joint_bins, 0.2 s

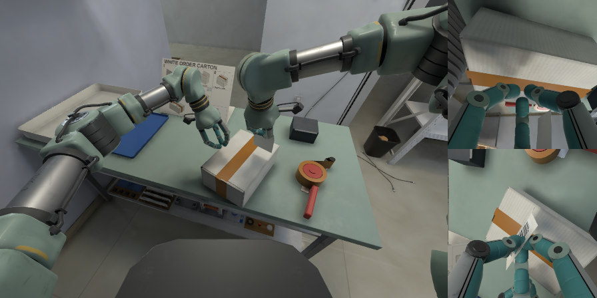R joints 117 20 -116 104 118 -94 -34, 540 -124 254, 32 -23 -92, -74 55 -39, 0, tips 0 -8 145, 4 1 145, -5 2 145. L joints 81 17 -76 67 -111 102 25, 569 10 179, -16 -41 -90, 97 9 -22, 7, tips 0 11 147, 11 -6 146, -10 -6 146. Torso joints 391. Base. Head 0 46. Camera 108 1 627, 69 0 -72, 0 -100 0

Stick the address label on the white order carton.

128 128 128 128 128 128 128 82 128 128 128 128 128 128 128 128 128 128 128 128 128 128 128 128 14 128 128 128 128 128 128 128 128 128 128 128 128 128 128 128
